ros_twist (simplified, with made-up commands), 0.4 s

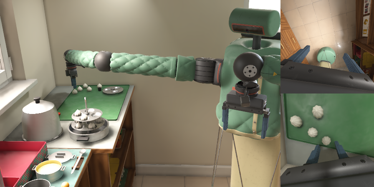R 92 -1201 69, 0 0 -100, 58 82 0, 48. L 685 132 323, 0 0 -100, 0 -100 0, 110. Base. Camera 1648 387 830, -77 -52 -36, -54 84 -5

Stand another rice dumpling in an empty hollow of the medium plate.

right_twist: {linear: {x: -0.003, y: -0.003, z: -0.001}, angular: {x: 0.00, y: 0.00, z: 0.00}}
right_gripper: {position: 0.048}
left_twist: {linear: {x: 0.001, y: 0.001, z: -0.001}, angular: {x: 0.00, y: 0.00, z: 0.00}}
left_gripper: {position: 0.110}
cmd_vel: {linear: {x: 0.000, y: 0.000}, angular: {z: 0.000}}
